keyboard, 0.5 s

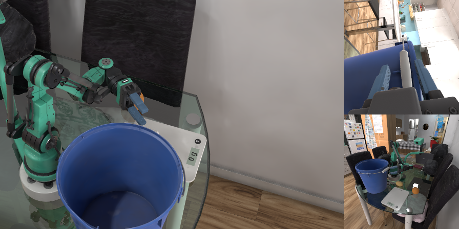R 11 1041 806, 55 2 -83, 5 -100 1, 40. Camera 1275, 7 79 61, 100 -8 0

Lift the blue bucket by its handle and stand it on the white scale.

> a1 f1 s5 k3 l1
